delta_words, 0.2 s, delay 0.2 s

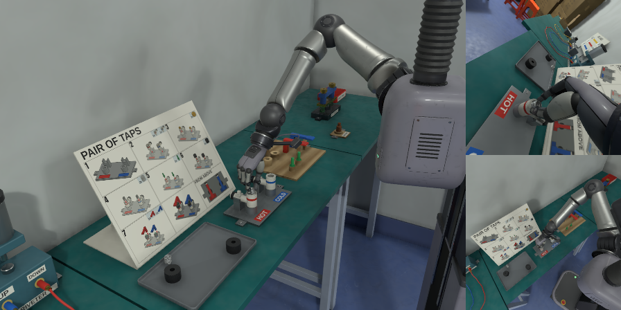R 37 555 944, -2 100 -2, -68 -2 -73, 5, tips 14 26 105, 13 51 106, 6 37 55, -8 35 49. Base. Camera 639, -1 43 90, 100 3 0

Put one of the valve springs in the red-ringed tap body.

R right 0 open 4t500497500i500504500m500500500r500500500 B500500500
